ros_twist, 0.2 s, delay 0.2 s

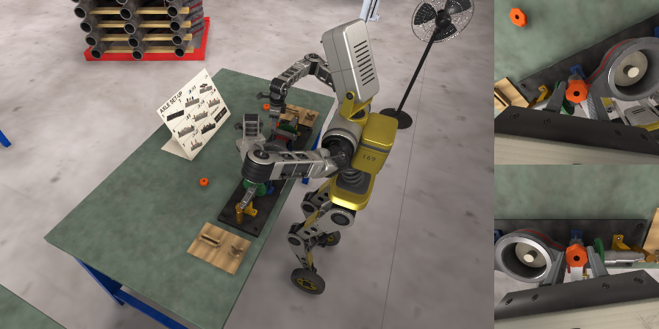R 375 -82 1001, 0 0 -100, 23 -97 0, 39. L 374 188 1002, 0 0 -100, -62 -79 0, 39. Base. Camera 5 985 1933, 29 -61 -74, -90 -44 1

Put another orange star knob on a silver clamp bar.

right_twist: {linear: {x: 0.002, y: 0.001, z: -0.023}, angular: {x: 0.00, y: 0.00, z: 0.00}}
right_gripper: {position: 0.000}
left_twist: {linear: {x: 0.000, y: 0.000, z: -0.022}, angular: {x: 0.00, y: 0.00, z: 0.00}}
left_gripper: {position: 0.000}
cmd_vel: {linear: {x: 0.000, y: 0.000}, angular: {z: 0.00}}
